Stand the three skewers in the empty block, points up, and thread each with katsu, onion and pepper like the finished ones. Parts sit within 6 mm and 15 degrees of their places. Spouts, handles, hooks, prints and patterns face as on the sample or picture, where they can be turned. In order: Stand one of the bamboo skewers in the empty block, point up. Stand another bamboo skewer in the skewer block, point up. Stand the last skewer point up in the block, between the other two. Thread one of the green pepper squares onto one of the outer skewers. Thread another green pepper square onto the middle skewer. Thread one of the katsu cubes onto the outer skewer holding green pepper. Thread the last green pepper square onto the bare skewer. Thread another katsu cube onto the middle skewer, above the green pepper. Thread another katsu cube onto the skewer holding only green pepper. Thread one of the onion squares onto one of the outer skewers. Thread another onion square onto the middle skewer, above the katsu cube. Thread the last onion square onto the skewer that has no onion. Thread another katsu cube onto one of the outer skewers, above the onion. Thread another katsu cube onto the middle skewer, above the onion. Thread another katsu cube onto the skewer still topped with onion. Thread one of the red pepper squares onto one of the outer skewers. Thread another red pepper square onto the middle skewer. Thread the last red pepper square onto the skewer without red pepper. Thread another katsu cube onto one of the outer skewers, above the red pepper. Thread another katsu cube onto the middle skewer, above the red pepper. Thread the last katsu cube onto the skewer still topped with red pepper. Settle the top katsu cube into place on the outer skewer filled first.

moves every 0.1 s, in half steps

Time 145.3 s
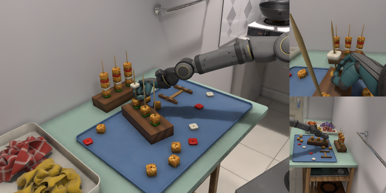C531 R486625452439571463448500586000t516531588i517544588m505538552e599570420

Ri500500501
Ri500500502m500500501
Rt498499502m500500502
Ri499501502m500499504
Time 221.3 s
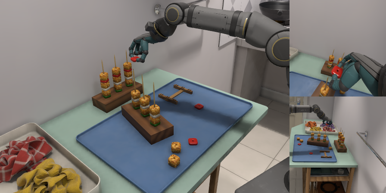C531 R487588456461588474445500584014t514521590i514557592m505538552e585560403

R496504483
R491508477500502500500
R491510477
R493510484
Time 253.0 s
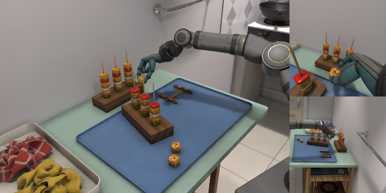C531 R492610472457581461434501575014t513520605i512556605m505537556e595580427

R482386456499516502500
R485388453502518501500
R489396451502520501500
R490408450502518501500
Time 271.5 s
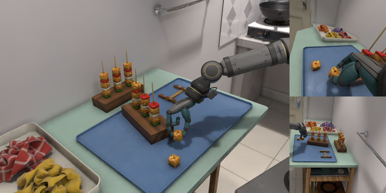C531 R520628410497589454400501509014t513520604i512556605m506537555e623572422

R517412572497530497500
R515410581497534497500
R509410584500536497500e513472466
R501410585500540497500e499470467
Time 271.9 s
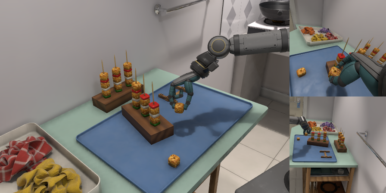C531 R522613422489588454404502527014t513520604i512556605m506537553e627566415

R491412582500544497500
R476416577500548497500
R459420570500550497500
R438426557500552500500
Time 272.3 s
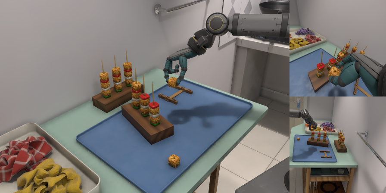C531 R517596438477588459418505557014t513520604i512556605m506537553e622559409

R421432546502554501500
R413440531503552503500
R415448519505548504500
R430460511506540505500
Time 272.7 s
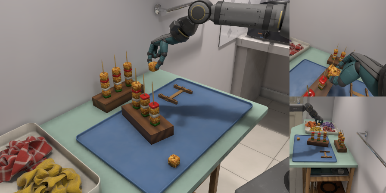C531 R503586444466588468437504578014t513520604i512556605m506537553e607555403

R449472507506530505500
R472484505505516504500
hold
hold
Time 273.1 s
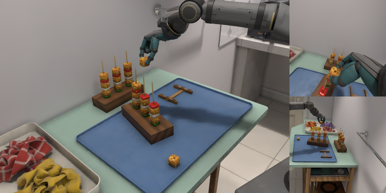C531 R496583445460588476448500585014t513520604i512556605m506537553e601555401

hold
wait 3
R500502494500502500500t501517495i503484495m500501500
R499506486t501519494i503482494
R497510479t501520494i503481494
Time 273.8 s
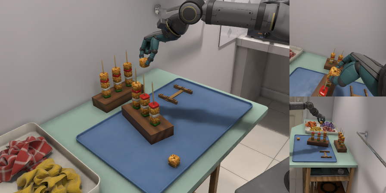C531 R496583445460588476448500586013t513521604i513556605m506537553e601554400

R497510479
R497512485t502519494m500500499
R498512490
R500514497
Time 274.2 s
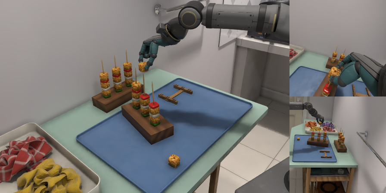C531 R496585441460588476449500586013t512521604i512555605m506538553e601553398

R500514500
R502518501
R502520501
R502526501
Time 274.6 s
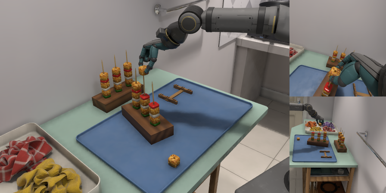C531 R495589441460588476449500586013t513521604i512555605m506538552e601553398

R502534501
R500546500498500499500
R500556500
R500562497
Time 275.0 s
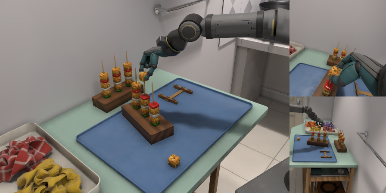C531 R496594441459588476449500586013t514522604i512556605m506538552e601553398

R500562497e501504511
R500562497
R498558499
R500550500
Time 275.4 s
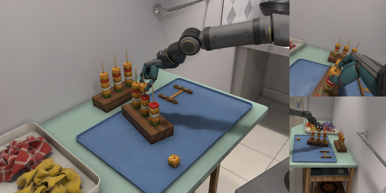C531 R495605440460588476449500586013t514522604i512556605m506538552e601554400

R500540500
R502526501
hold
Rt499518494i504480493
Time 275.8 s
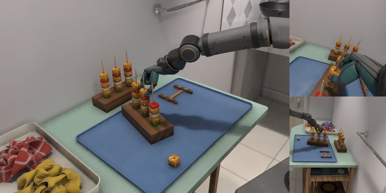C531 R495609440459588476449500586012t515522604i513556605m506538552e601554400

hold
hold
R500508500
hold
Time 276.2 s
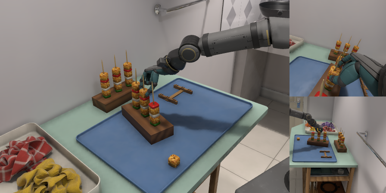C531 R495609440459588476449500586012t514522604i516556605m506538552e601554400

hold
hold
hold
Re495498493
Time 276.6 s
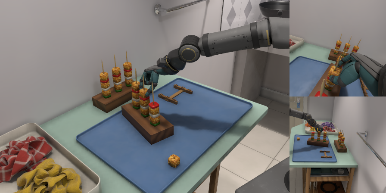C531 R495609440460588476449500586012t513522604i516556606m506538552e601554400

Re489494480
Re482490469
Rt501518495e480490465
Re479492466
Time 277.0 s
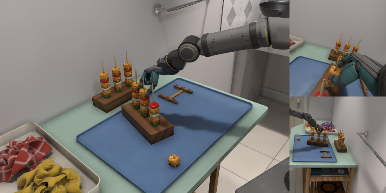C531 R495609440460588476449500586012t513522604i516556606m506538552e598553396

Re479494469
Re481496470
Re482496474
Re484498476
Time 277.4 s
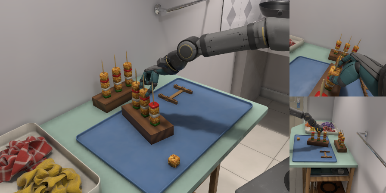C531 R495609440460588476449500586013t514522604i516555605m506538552e595552390

Rt502519495e483498477
Re483500477
Re483500477
Re483500477
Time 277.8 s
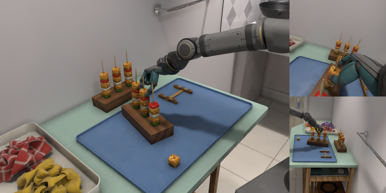C531 R496609440459588476449500586013t515522604i516555605m506538552e592551386

Re481500479
Re481502479
Re480504477
Re480504475
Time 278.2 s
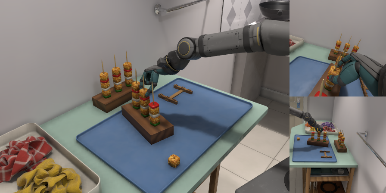C531 R496609440459588476449500586013t515522604i516555605m506538552e589551382

Re477506472
Rt502517495i500481493e475506471
R500504500t501508498i500492498
R499500502t499500500i501500500
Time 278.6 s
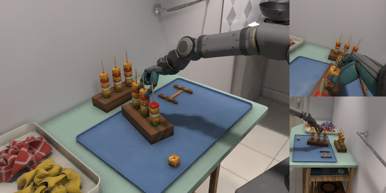C531 R496609440459588476449500586013t515521604i516555605m506538552e586552378

R499498502t500499500i501501500
Rt499499500i500501500
Rt500498500i500502500
Rt499497500i500503500
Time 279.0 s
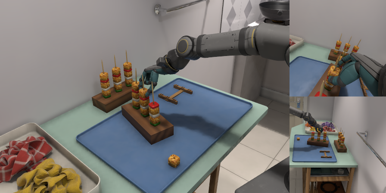C531 R495609440460588476449500586018t515518604i516559606m506538552e585552378

R506490502t499490500i499510500m500499504
R510478506t498490500i497511500m500498506
R521452510500504500500m500499507
R528430511500508500500t499497500m500500505
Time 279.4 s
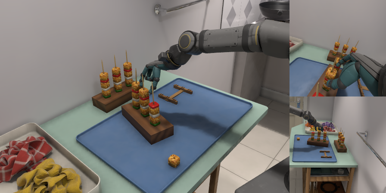C531 R497604441460588476450500586032t513509604i514569606m506536559e587552378

R535408499498518499500m499501504e541486483
R538400483496532499500i499500500
R535412462496544499500m500500502
R533434449497552497500
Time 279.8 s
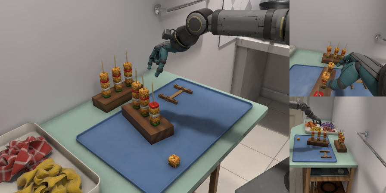C531 R503589438457588482464502593033t513508604i513570606m505537562e597549375

R532466435498554496500
R530492425500556497500
R532520414501556498500
R532546404503554497500
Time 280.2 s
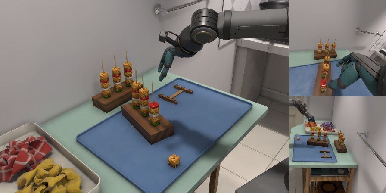C531 R509587424454589498503503600032t513508604i513570606m506537562e608548379

R533568400501550496500
R532580401501546496500
R531590405501542496500
R530594410501540496500
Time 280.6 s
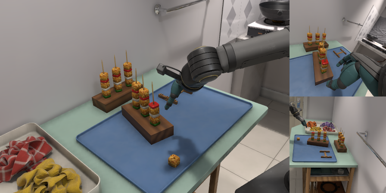C531 R514599408457590511528502596032t513508604i513570606m506537562e607547376

R526596414503542497500
R523598417501544498500
R518598423502546501500
R515598434500544503500e436524424
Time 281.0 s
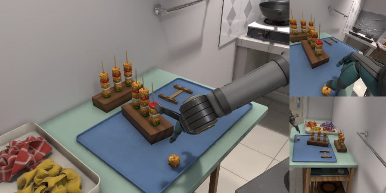C531 R518619391463589525556500583032t513508604i513570606m506537562e597549366

R510584451502536504500e445526432
R506564468502524504500
R505538485502514501500
R503516497500506500500
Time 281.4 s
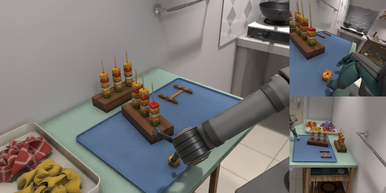C531 R519630386466588532568500574032t513508604i513570606m506537562e588553356

hold
hold
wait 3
R494512510500490500500t500504500i500497500
R486524517500482500500t500505500i500496500
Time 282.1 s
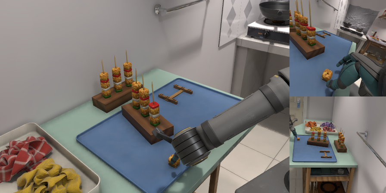C531 R519631386465588532567500574031t513509605i513569606m506537562e588553356

R482534521499478502500t500505500
R484534518499480502500t500504500i500495500
R492528512t500504500i500495500
R498518506500494500500t500504500i500494500
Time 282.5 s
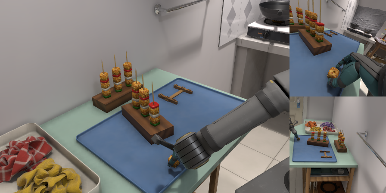C531 R516637389462588527557500582023t513514605i513564606m506537562e587554356

R500508503t500504500i500493500
Rt500504500i500493500
Rt499504500i500493500
Rt499501500
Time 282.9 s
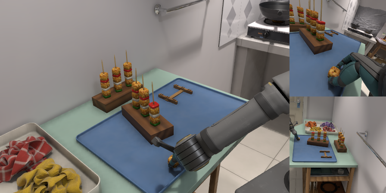C531 R516638389461588527557500582016t513518605i513557606m506537562e586554355

Rt500504499i501494498
Rt501509498i501490497m500500498
Rt502514497i502488496m500500497
hold
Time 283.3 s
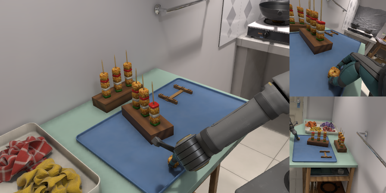C531 R516638389461588527557500582015t513518604i513555605m506537561e586554355

Rt501514497i502487496m500500497
R500496503m500500497
R502484504500498500500
R501468508500496500500m500500497
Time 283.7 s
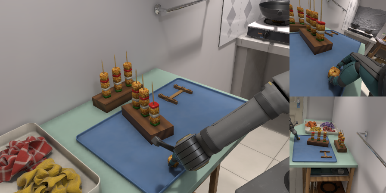C531 R516637389461588527557500582014t513519604i513554605m506537557e586554356

R500442516499490502500
R496422523499484502500
R494404532499476502500m500500498
R493394539502470501500
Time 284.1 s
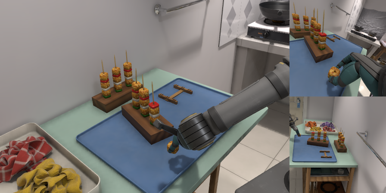C531 R515625392459588522549501587014t513519604i513554605m506537555e594550363

R492390546502466501500
R491390550502462501500m500501499
R489394556500458503500
R486396562500454503500
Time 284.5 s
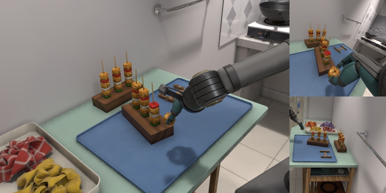C531 R514607399455588514531501595014t513519604i513554605m506537553e607547376

R484402571500450503500e557506565
R482410577500444503500
R477428585502436501500
R473446590502432501500
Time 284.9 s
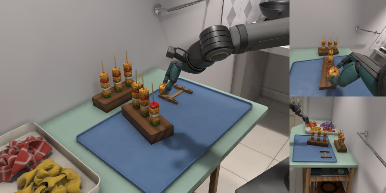C531 R510588413451587495493502600014t513519604i513554605m506538553e616549386

R467464590503434500500e501516554
R467476585503440500500e485522566
R470488569504452498500
R475494550501464498500
